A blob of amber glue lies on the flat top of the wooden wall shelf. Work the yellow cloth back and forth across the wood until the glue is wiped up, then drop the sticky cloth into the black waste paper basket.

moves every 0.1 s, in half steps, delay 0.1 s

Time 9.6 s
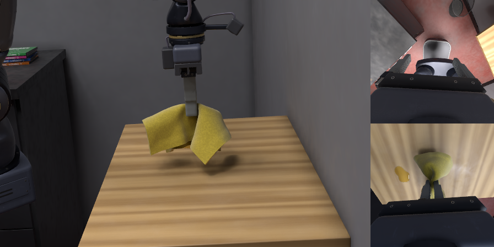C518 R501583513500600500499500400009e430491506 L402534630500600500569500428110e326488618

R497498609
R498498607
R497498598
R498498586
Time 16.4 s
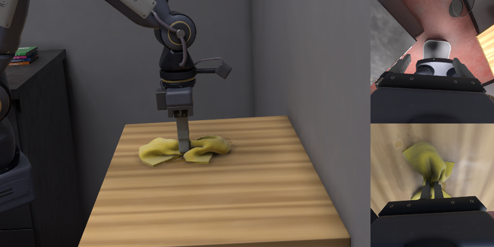C518 R495606524501600500499500400009e439494510 L402534630500600500569500428110e326488618

R511504509
R549504521
R575504529
R578504529
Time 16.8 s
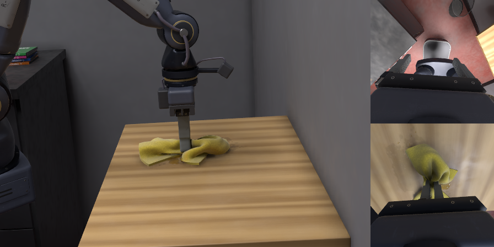C518 R498606526500600500499500400009e440495511 L402534630500600500569500428110e326488618

R567504526
R532504523
R486504523
R448504529
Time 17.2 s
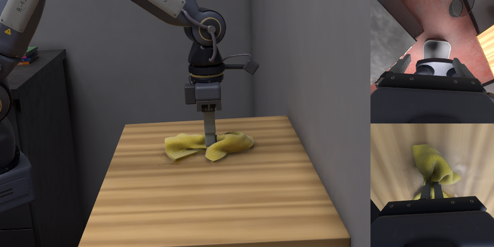C518 R509606531500600500499500400009e448499516 L402534630500600500569500428110e326488618

R423504535
R418504535
R426504532
R462504527
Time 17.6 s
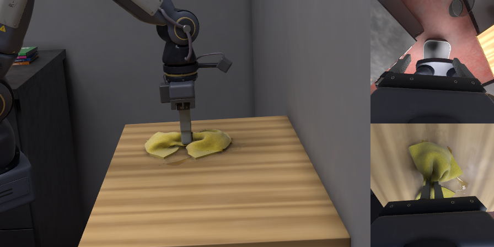C518 R495606537501600500499500400009e442495515 L402534630500600500569500428110e326488618

R509504524
R548504526
R575504529e554530526
R578504529
